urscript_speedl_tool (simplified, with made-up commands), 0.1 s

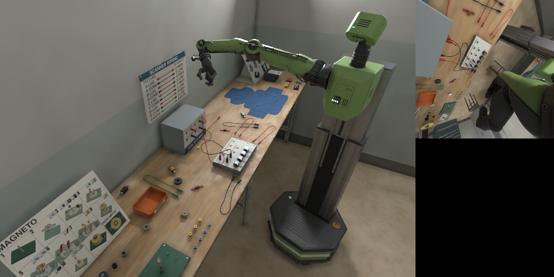R -31 619 1314, -34 24 -91, 74 67 -10, 12, tips 18 27 107, 17 66 108, 6 43 74, -10 40 66. Base. Camera 1059, -1 61 79, 100 1 0

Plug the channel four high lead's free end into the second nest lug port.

speedl(in_tool([0.160, 0.001, -0.022, 0.44, 0.49, 0.20]), a=5)
rq_move(221)
set_thumb([0.000, 0.000, 0.000])
set_index([0.000, 0.000, 0.000])
set_middle([0.000, 0.000, 0.000])
set_ring([0.000, 0.000, 0.000])
set_base([0.000, 0.000, 0.00])
